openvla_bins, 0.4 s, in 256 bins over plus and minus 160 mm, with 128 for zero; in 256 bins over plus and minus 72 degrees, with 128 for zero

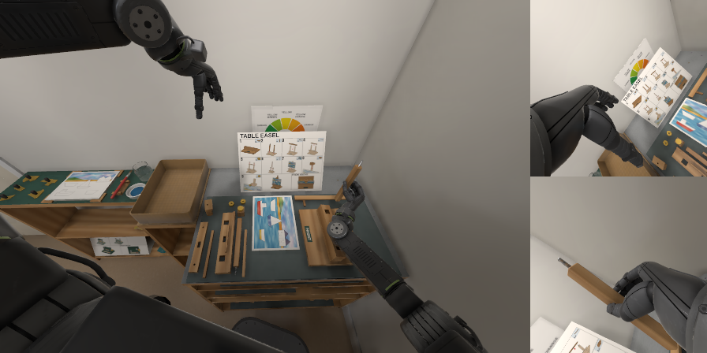R 322 26 679, -13 -85 51, 99 -9 10, 15, tips 12 26 105, 17 53 105, 3 52 105, -11 52 102, -23 50 92. L -135 -174 431, 0 69 72, -29 69 -66, 81, tips 13 10 103, 18 -89 104, 3 -90 105, -11 -90 102, -24 -88 86. Base. Head 17 46. Camera 722, 0 -69 -72

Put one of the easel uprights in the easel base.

112 150 124 127 129 135 1 128 128 128 128 128 128 128 128 128 128 128 128 128 128 128 128 128 128 128 128 128 255 128 128 128 128 128 128 128 128 128 128 128 128 128 128 128 128 128 128 128 128
